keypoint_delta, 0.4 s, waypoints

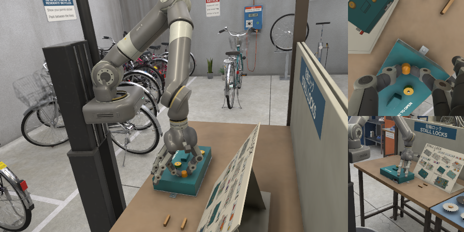R -18 521 757, 0 100 1, -98 0 -18, 14, tips 0 -20 175, 30 105 171, 0 18 177, -30 105 171. Base. Camera 599, -4 38 93, 99 10 0

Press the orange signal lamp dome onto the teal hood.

R500514501486500496514500500t500533483i500492504m500450468r500490505 B500500500
